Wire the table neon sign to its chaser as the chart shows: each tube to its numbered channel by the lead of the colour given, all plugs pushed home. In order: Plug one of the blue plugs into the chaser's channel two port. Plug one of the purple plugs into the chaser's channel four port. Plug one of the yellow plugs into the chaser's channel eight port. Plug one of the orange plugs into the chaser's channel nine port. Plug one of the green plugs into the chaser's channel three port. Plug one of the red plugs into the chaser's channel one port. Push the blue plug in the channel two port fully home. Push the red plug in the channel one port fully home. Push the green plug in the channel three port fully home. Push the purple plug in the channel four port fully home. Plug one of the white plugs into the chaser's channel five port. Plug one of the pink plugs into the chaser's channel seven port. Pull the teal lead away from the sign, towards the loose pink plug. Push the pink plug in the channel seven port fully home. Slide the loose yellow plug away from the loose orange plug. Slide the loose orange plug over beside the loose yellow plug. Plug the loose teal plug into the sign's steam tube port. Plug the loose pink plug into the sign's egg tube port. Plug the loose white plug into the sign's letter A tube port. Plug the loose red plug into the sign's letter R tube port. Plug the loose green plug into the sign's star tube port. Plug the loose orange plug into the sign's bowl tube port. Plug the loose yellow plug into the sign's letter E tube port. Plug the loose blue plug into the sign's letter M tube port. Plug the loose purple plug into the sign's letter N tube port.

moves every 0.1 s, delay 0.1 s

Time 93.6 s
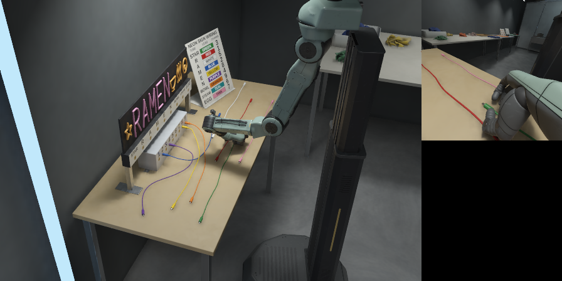C536 R534862748504587549600496499012t522534628i523578631m508553589r486548580e573787677

R500508501
R500505500
R500503500
R500502500
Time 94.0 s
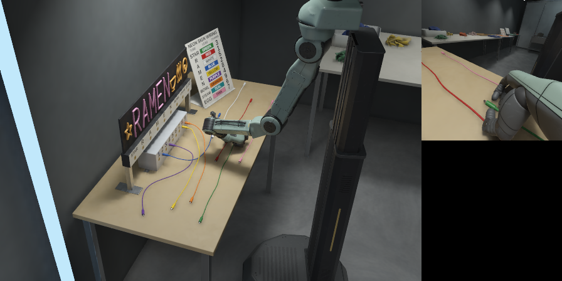C536 R535865749504587549600496499012t522534628i523578631m508553589r486548580e572787679

hold
hold
Rt500503501i500496500
Rt500504501i501495500
Ri501495500
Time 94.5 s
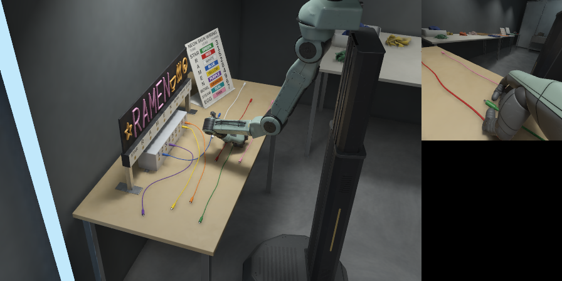C536 R534865749503587549600497500010t523536628i523576631m508553589r486548580e572787679

Ri501495500
Rt499502500i500495500
Rt499502500i500495500
Rt499502500i500495500
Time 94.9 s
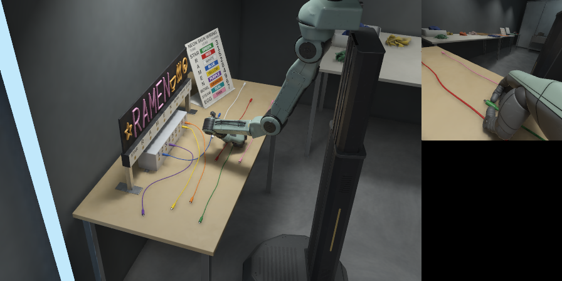C536 R534865749503587549600497500003t523539629i524570631m508553589r486548580e572787679

Rt499503500i500495500
Rt499500500i500498499
Rt500504498i501496497m500500498r500500498
Rt500507497i501493496m500499496r500500496
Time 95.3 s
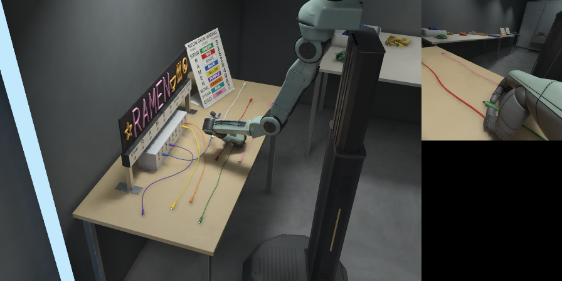C536 R534865749503587549600497499001t523540629i525567631m508553589r486548580e572787679

Rt500508497i501492496
Rm500500496r500500496
Rm500500496r500500497
Rm500500496r500500497
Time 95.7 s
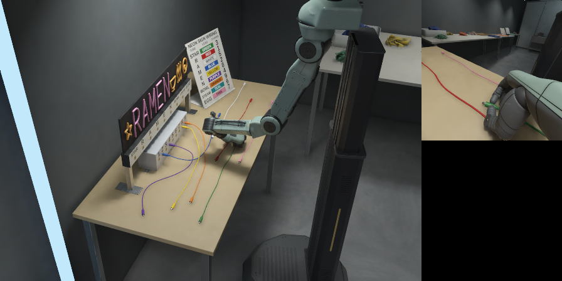C536 R534865749503587549600497499000t522541628i525566630m508552584r486548575e572787679

Rm500500496r500501497
hold
R500500500m500500496r500501497
R500497500
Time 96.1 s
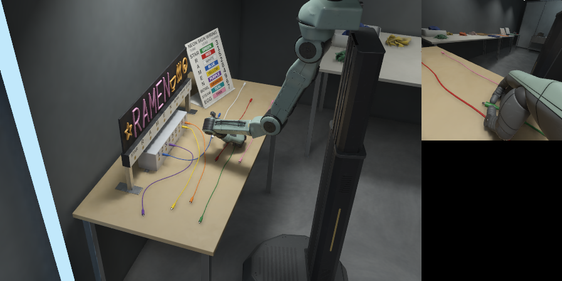C536 R534865749503587549600496499000t522541628i525566630m509552580r486549571e572787679

R499492499500499500500i501494497m500501497r500501497
R497485497500497500500t501504499i501496498
R491480495499494501500t501503499r500502499
R485477491499490501500m500500501r500501500
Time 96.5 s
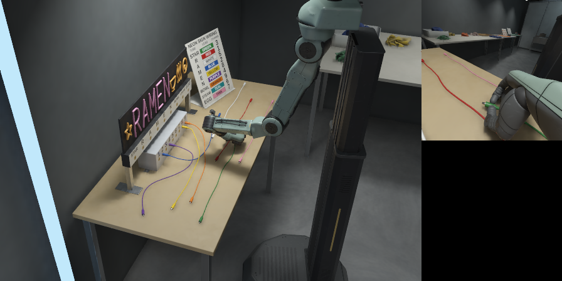C536 R533860748502587548600497503000t522541628i525566631m508553577r486550568e574787677

R478479486500486500500t501504499
R472483483500484500500t501505498i501495497m500501500
R468487481500483500500t501506498i501494497m500501499r500500499
R466491480499482501500t501507497
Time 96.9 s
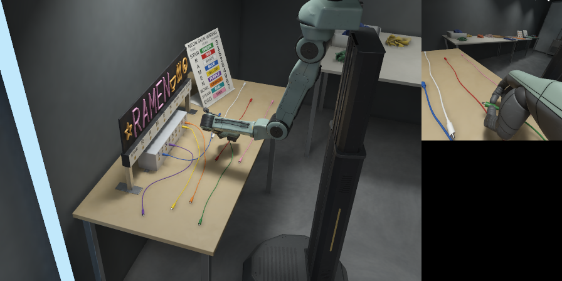C536 R522852741491588547597497524000t522541628i525566631m508554577r486551568e577789673

R465493479499482501500i501493496m500500499
R465493479499482501500
R465493478499482501500i501493497
R465494479499483501500t501507497i502492496
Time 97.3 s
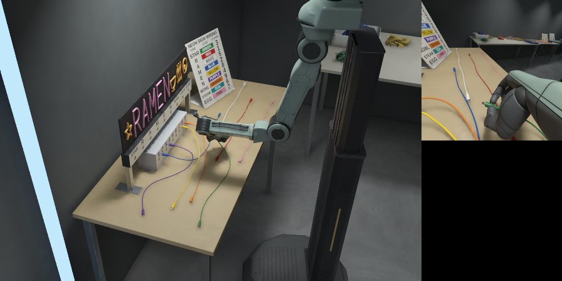C536 R506848731478588541587498550000t522542628i525566631m508554576r486551567e577789669

R464493479499483501500t501508497
R464493479499482501500
R464494480499482501500
R465495480498482501500
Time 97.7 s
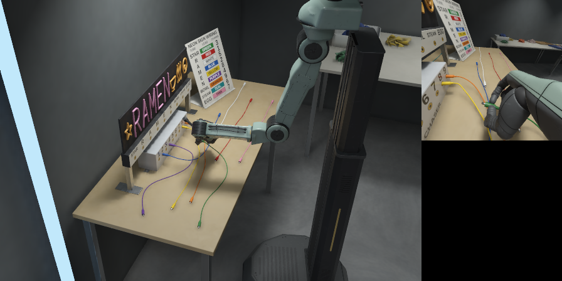C536 R490846721468589533570499571000t522542629i526566631m508554576r486551567e575789667

R465497479498482501500
R465500480499483500500
R466504482499484500500
R468509487499486501500
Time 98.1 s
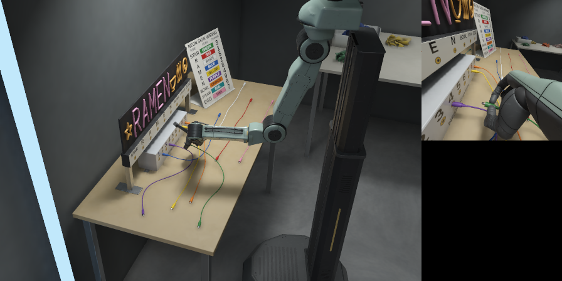C536 R474845712461589522550500587000t522542629i526566631m508554576r486551567e571787666

R472512492499490501500
R478515498499495500500
R485514502499497500500
R491510503
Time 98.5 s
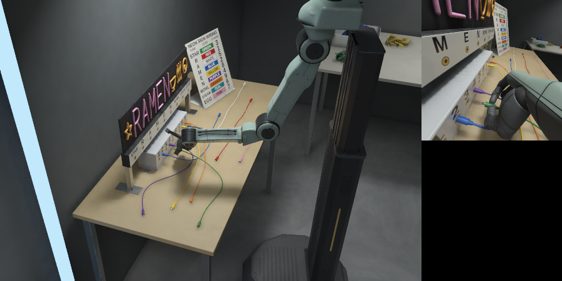C536 R462851709458590516538501592000t522542629i526566631m508554576r486551567e563785665

R496505502500500501500
Rt501507497i500493496
Rt501504498i500495497
Ri500496498m500500501r500500501
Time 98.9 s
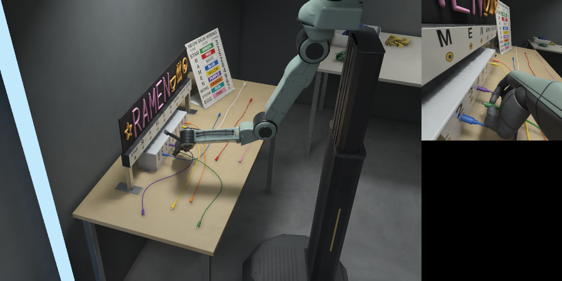C536 R460853709458589515537502593000t522542629i525566631m508554576r486551567e560784666

Rm500500502
Rr500500502
R499500501
R497500502
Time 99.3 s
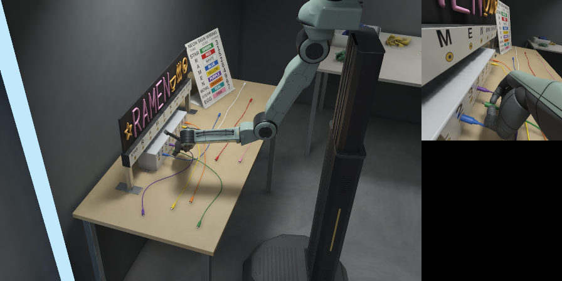C536 R460853709458589515537502593000t522542629i525566631m508554578r486551569e561784666

R493500503500500499500
R490500504
R488500504499499499500
R489500503499499499500
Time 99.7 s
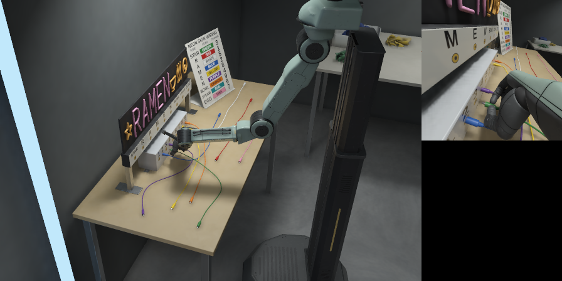C536 R457853711458590515537502593000t522542629i525566631m508554578r486551569e557782666

R492500502
R495500502
R496500501
R497500501
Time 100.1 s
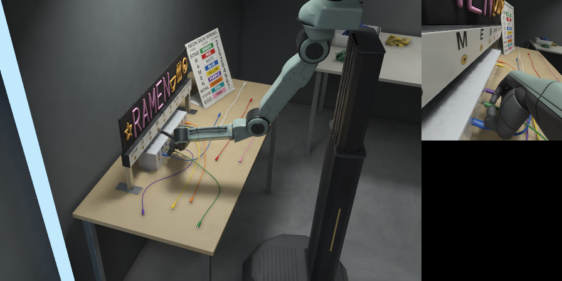C536 R454853712459590514537502593000t522542629i525566631m508554578r486551569e553780667

R497501502i501495497
R498501502t501505498r500500499
Rt501506498i501494497m500500499
Rt501507497i501493496r500500498
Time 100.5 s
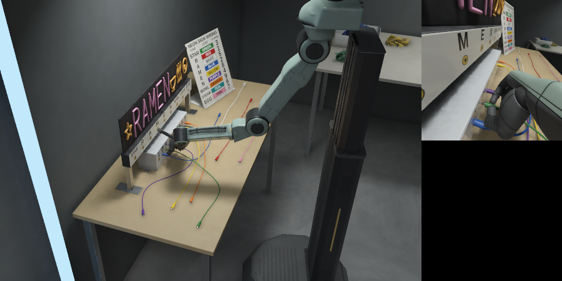C536 R453853712459590514537502593000t522541629i525566631m508554578r486551569e552780667

Rt501508497m500500498
Rt502513494i503488493m499500500r500500501
R497500501t503519490i504483488r500500501
R496500501t503520489i503481487
R494499500m500500499r500500499
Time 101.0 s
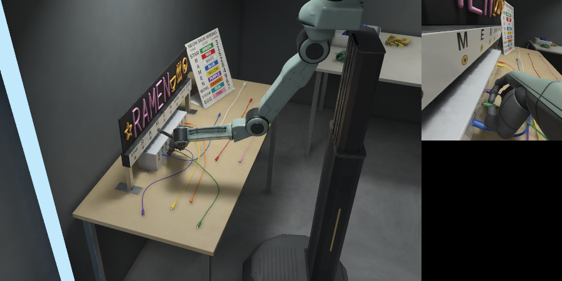C536 R453853712459590515537502593000t522542629i530566632m508554577r486551569e552780667

R494500500
R493500501
R491500502
R490501503
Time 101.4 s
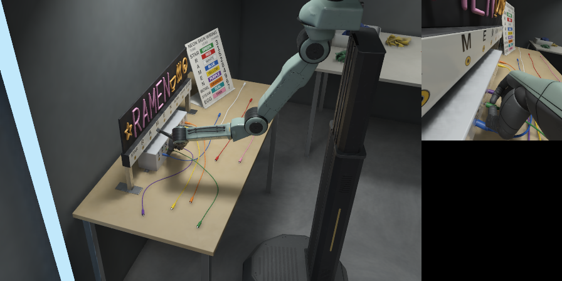C536 R452852712459590514537502593000t520543628i524566632m508554576r486551568e550779668

R490501502
hold
hold
R495500501
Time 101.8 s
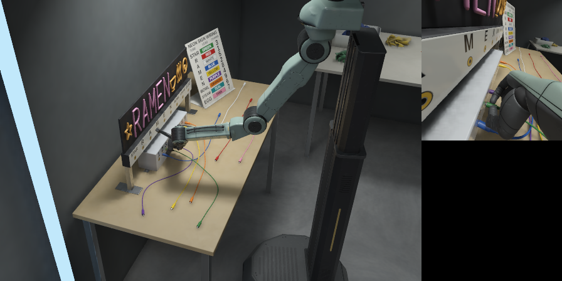C536 R451852712459590514537502593000t519543628i524566632m508554576r486551568e549778668

R496500500
R496500501
hold
hold
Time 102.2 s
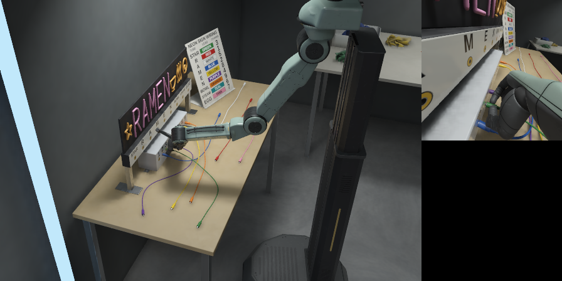C536 R451852712459590514537502593000t519543628i524566632m508554576r486551568e550779668

hold
R495501501
R494501501
R492500502
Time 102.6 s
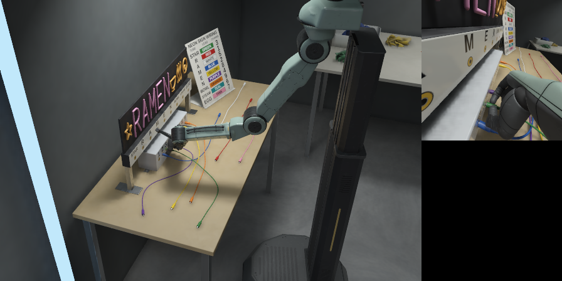C536 R451852712459590514537502593000t519543628i524566632m508554576r486551568e549778668

R491500502
R491501502
hold
R492500502
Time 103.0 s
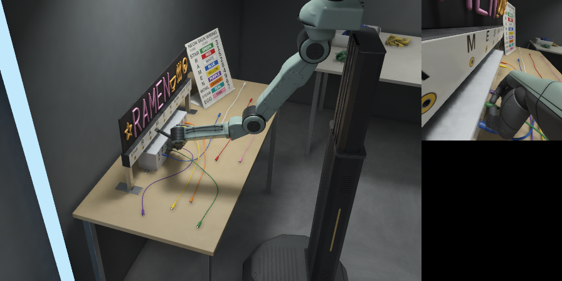C536 R451852713459590514537502593000t519543628i524566632m508554576r486551568e548778668

hold
hold
R496500501t503510496i502490494
R499500501t500499500i500499500
R500500501i500501500
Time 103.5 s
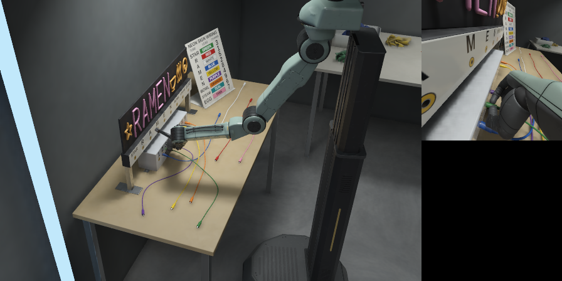C536 R451852713459590514537502593000t519543628i524566632m508554576r486551568e548778668

Rt500499500
R500501500t500499500i500502500
Rt500498500
Rt500494500i499507500m500500501r500500501
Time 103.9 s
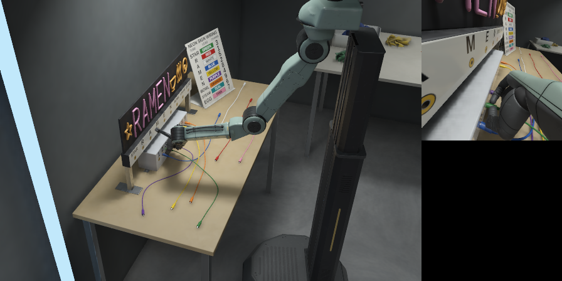C536 R451852713459590514537502593000t519542628i525567632m508554576r486551568e549778668

R499501499t502494500i499510499m500499506r500498505
Rt503493501m500498509r500497508
Rt504496501i499508500m500498509r500497508
R501502502m500500507r500499506
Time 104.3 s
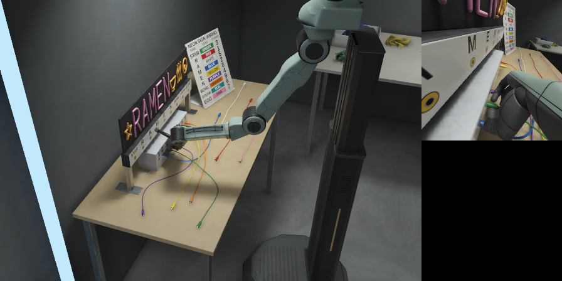C536 R450852712459590514537502593008t521535628i524573629m508552583r486549574e549778668

Ri499505501m500500503r500500504
Rm500500503
R501502502t500501500i499503502m500500502
Rt499502500m500501502
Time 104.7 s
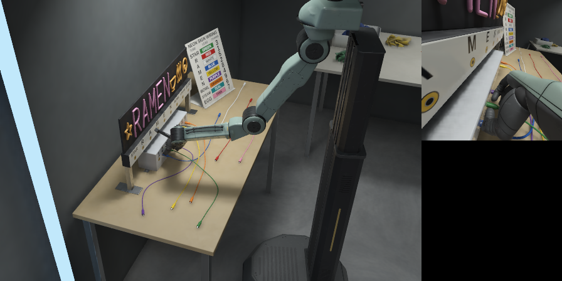C536 R450852712459590515537502593010t524534629i524575629m508552588r486548579e548778668

Rt499502500
Ri499502502
R501502502t499501500
Rt499501500i499502502
Rt499501500i499502502
R501501502t500498500i499505502
R501500502i499505501
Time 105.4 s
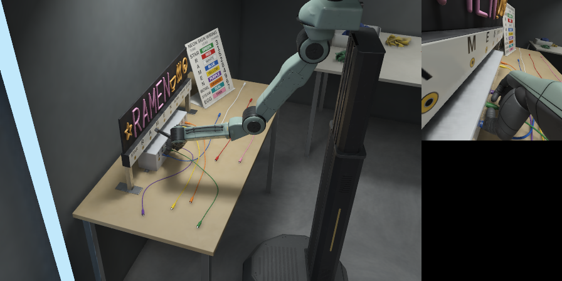C536 R450852712459590515537501593008t522536629i524574631m508553590r486548579e548778668

R501497501i499505501
R502493500
R505488499t500501500i500500499
R511485497500498500500t500502500i500498499
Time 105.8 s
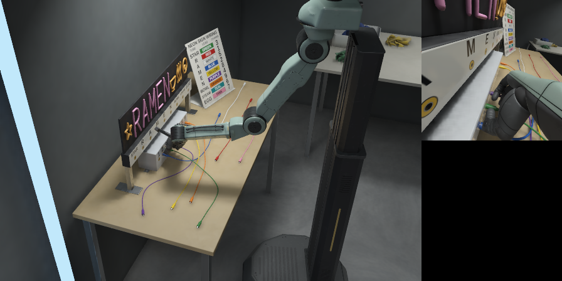C536 R451850713459590515537502593012t522534629i523579632m508553590r486548579e550779668

R517485497500495500500i501497499
R522486498500492500500
R525488501501488500500t500501500
R525490503501485501500
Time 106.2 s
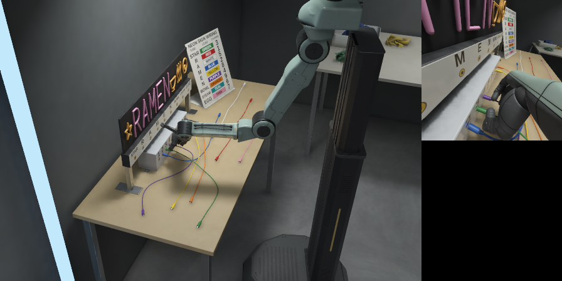C536 R458844711458590511530502595009t522536629i524576631m508553590r486548579e561784667

R524491504501483501500
R524491505501481501500
R524491505501481501500
R524491505500482501500
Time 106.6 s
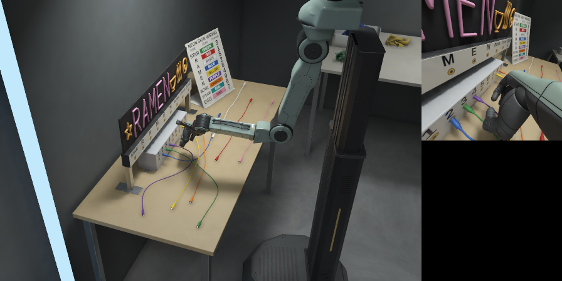C536 R468839713456590501505501600008t522537629i524576631m508553590r486548579e581790667

R524490505500482501500
R524490505501482501500
R523491506501482501500
R523491506500482502500
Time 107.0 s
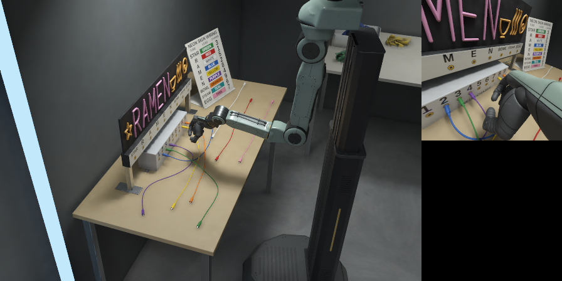C536 R479835714457590489477500597008t522537629i524576631m508553590r486548579e596792665

R523491505500482502500
R523491505501481501500
R523491505501481501500
R523491505500482501500
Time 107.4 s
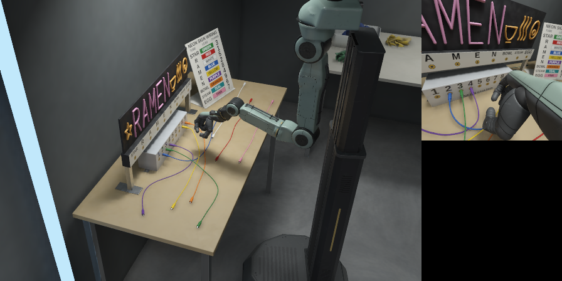C536 R489831716459589478450499587008t522537629i524576631m508553590r486548579e605791660

R522491505500482501500
R522491504500481500500
R522490504500481501500
R522490505499481501500
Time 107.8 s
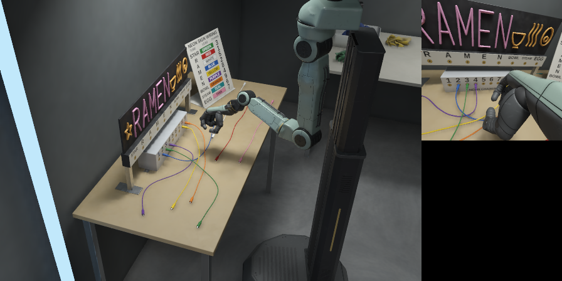C536 R500827718466588468428497569008t522537629i524576631m508553590r486548579e605791658

R521492505499482500500
R519493504500484500500
R515494503500487500500
R510496502499490499500
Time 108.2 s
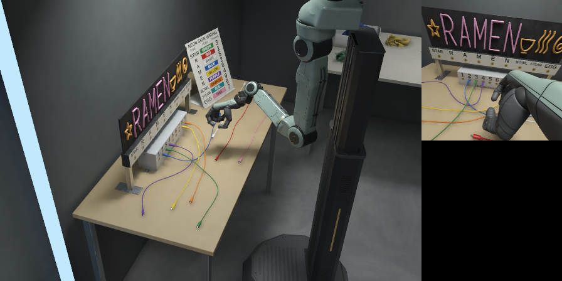C536 R510822720473588460412495548008t522537629i524576631m508553590r486548579e601792662

R506498501499494499500
hold
hold
hold
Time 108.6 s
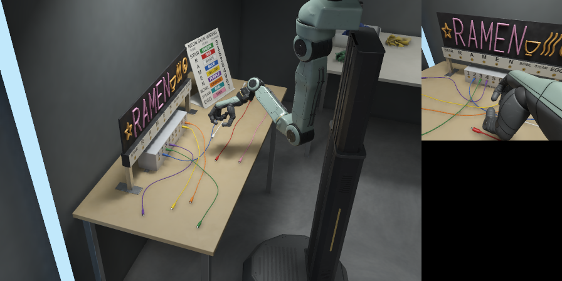C536 R513821720478588457408496540008t522537629i524576631m508553590r486548579e599792664

hold
hold
R499500499
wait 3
R500502500
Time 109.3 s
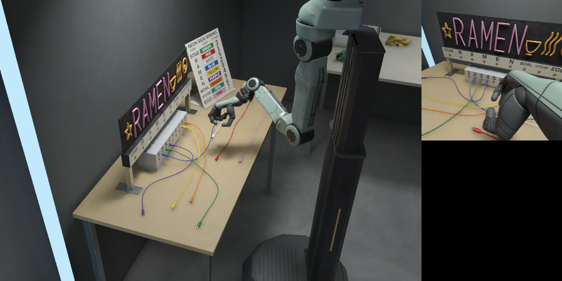C536 R513821720478588457408496540008t522537629i524576631m508553590r486548579e599792664

R500507500e500506501
R500513500e499514501
R500519500e500520501
R500524500e500521500
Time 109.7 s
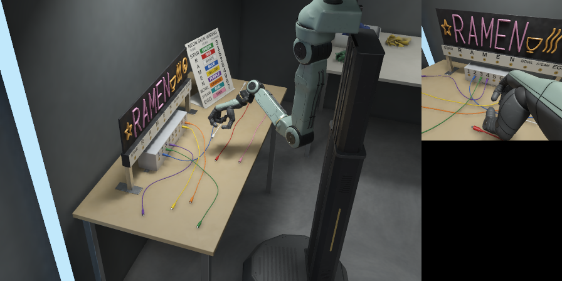C536 R513826720478588457408496540008t522537629i524576631m508553590r486548579e599794664

R500526500e500521500
R500522500e500520500
R500519500e500520500
R500520500e500520500
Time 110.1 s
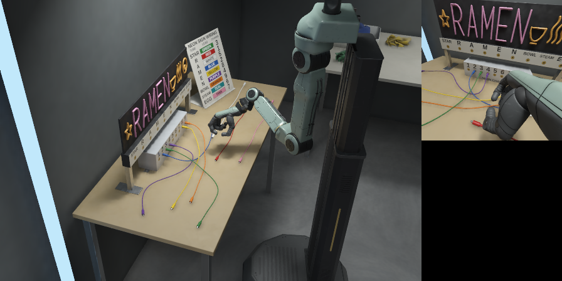C536 R513836720478587457408496540008t522537629i524576631m508553590r486548579e599804664

R500520500e500520500
R500519500e500520501
R500519500e500520501
R500520500e500520500
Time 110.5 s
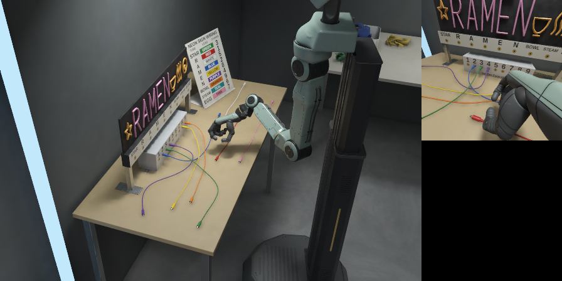C536 R513845720478587457408496540008t522537629i524576631m508553590r486548579e599813664

R500517500e500520501
R500511500e499517501
hold
hold
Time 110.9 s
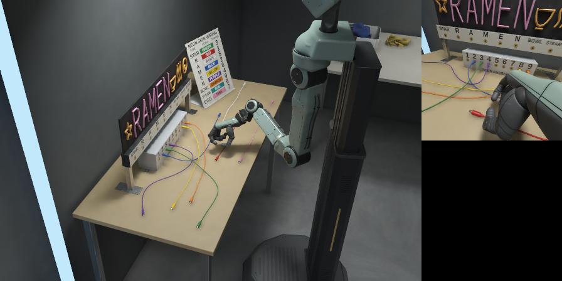C536 R513851720478588457408496540008t522537629i524576631m508553590r486548579e599821665

hold
hold
R500500499
hold
R499502497
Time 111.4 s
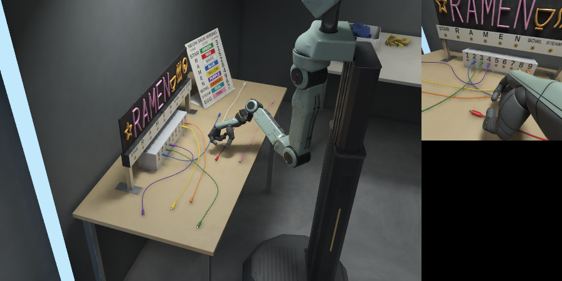C536 R513851720478588457408496540008t522537629i524576631m508553590r486548579e599821665

R499505496
R499509495499499500500
R499512494
R498511494
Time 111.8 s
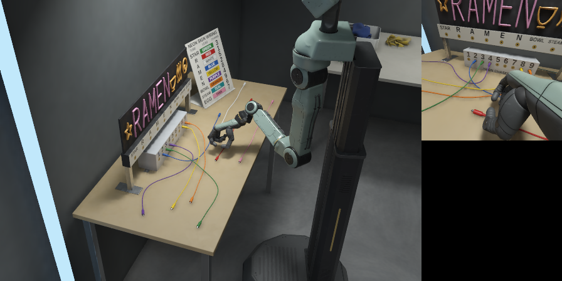C536 R512853718478587456408497539008t522537629i524576631m508553590r486548579e599821664

R498509495
R499505498
hold
hold
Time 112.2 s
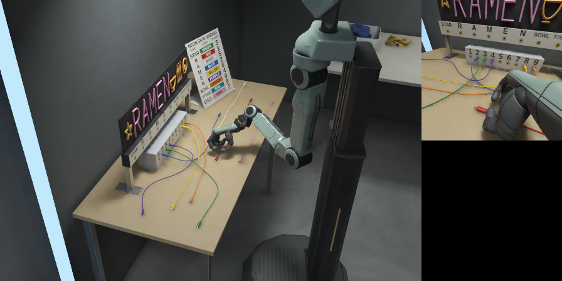C536 R512857716478587456408497539008t522537629i524576631m508553590r486548579e600821662

R500500500
hold
R499502498
R499504496
R498507493
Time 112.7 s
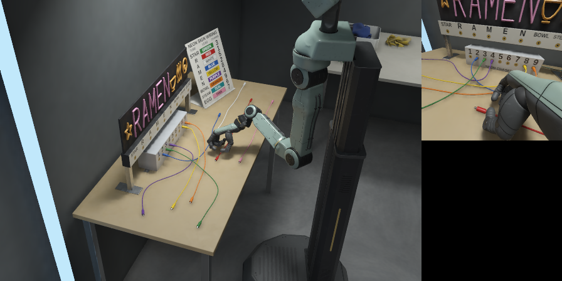C536 R511858716478587456408497539008t522537629i524576631m508553590r486548579e600821662

R497509491500501500500
R497511492
R498511494
R499510497
